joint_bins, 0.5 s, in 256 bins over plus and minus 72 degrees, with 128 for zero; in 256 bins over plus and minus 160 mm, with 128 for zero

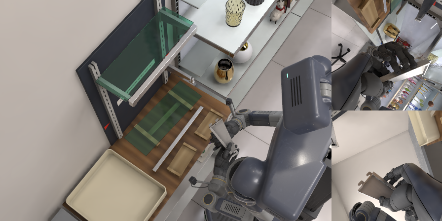R joints -34 -12 20 65 130 -95 20, 277 -15 1048, -26 45 86, 51 82 -28, 37, tips 14 28 125, 23 81 128, 3 78 126, -17 75 123, -31 107 101. L joints 1 -33 3 94 100 -83 41, 231 3 1025, 1 -78 62, -41 56 72, 0, tips 15 -40 124, 22 -52 125, 4 -52 124, -12 -50 121, -28 -55 109. Torso joints 725. Base. Camera 29 594 2528, 30 -34 -89, -81 -58 -5

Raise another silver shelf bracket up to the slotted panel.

128 128 128 128 127 128 129 114 128 113 131 128 134 129 128 135 129 128 134 129 127 127 128 128 129 128 128 128 128 128 1 128 128 129 128 128 128 128 128 128 128 128 128 128 128 128 128 128 128 128
